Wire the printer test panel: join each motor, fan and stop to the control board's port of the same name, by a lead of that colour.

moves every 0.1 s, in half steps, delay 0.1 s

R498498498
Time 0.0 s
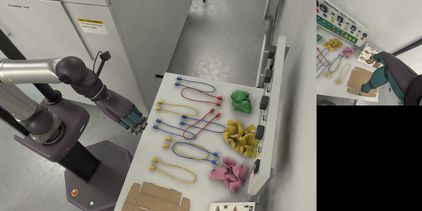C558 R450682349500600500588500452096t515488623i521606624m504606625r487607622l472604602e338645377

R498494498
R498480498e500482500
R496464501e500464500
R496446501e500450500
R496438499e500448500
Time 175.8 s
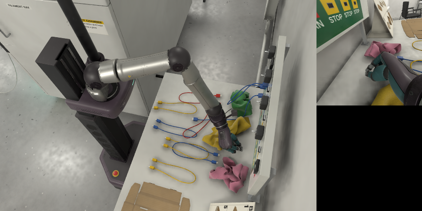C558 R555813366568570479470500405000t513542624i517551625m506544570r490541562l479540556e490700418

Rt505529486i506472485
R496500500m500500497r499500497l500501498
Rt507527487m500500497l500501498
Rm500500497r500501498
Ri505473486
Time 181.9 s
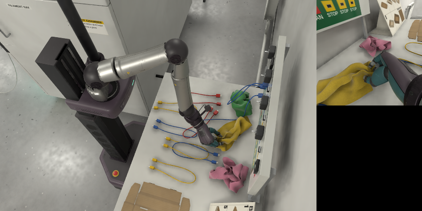C558 R537812377570571503505500400009t515528625i515561626m506544574r490540566l479539559e489693419

R570504459500472498500t500505500i501494500
R562506467500476498500t500505500i501494500
R547506476500482500500t500506500i501494500
R529502485500488500500t500506500i501493499
R514502493t500506500i501493498
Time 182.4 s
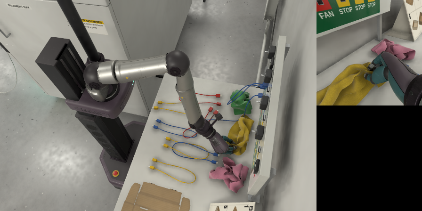C558 R550814370568571516522500403000t515535625i516554626m506544574r490540566l479539559e489696409

Rt500507499
Rt500508498i501494498
Rt501519493i503482493m500500497r500500498l500500498
Rt503528488i505472487r500500497
Rt503531486i506469484m500500497l501500497
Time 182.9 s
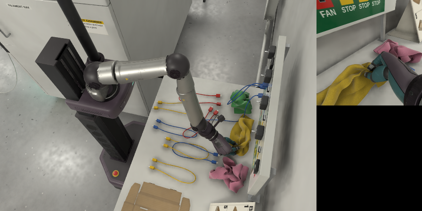C558 R552814370568571517524500403000t515537625i517552626m506544573r490540565l479539558e489696408

Rt503532485m500500497r500500497
Ri506470484m500500497r500500497l501501498
Rm500500497r500500497l500500498
Rm500500497r500500497l500500498
Rm500500497l500500498
Rm500500497r500501497l500501498
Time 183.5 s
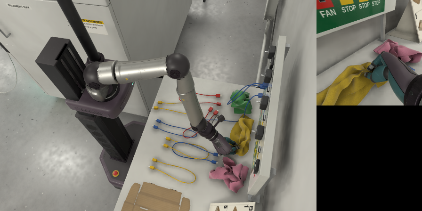C558 R552814370568571517524500403000t515537625i517551626m506544567r491540560l479540554e489696408

Rt503528488i505474487m500500499r500500499l500500499
Rt501512494i502491495m500500503r500500502l500500502
R496500498t500494499i499511500m500499507r500499504l500499506
Rt500487500i498521501m500499507
R496490498t500484500i498519499m500500502e500492508
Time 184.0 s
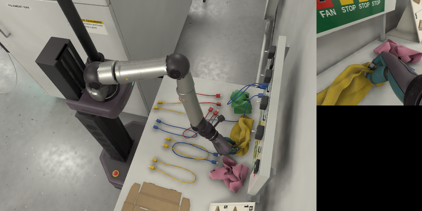C558 R552814370568571517524500403004t515533624i516561626m506543572r491540562l479539558e489696408

R496472500t500490500i499510499m500500502r500500502l500500502
R490448504t500497500i500501499
R478428505m500500502r500500502
R470418509506504500500r500500502
R465420514520508503500m500501501
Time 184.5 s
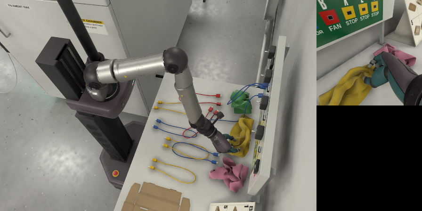C558 R549803370568571517523501403018t515523624i515570625m506543574r491540564l479539560e486686409

R469440515524508503500
R482464509r499501501
R490486504508502500500
hold
R498498500
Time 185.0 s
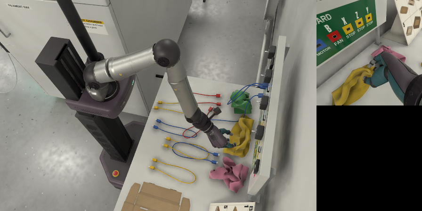C558 R545795373568570522519512403018t515524624i515570625m506544574r490540566l478539560e482675406

hold
R492484506512504501500t500503500i500499500
R481460521534510502500t500512497i501490498m500500498r500500498l500500498
R476438537554518502500t500504499i500497500m499500500r501500500l501500500
R478430547564520503500t501512497i501489497m500500498r500500498l501500498
R490432552568520503500t500499501i500501501m500500501r500500501l500500501
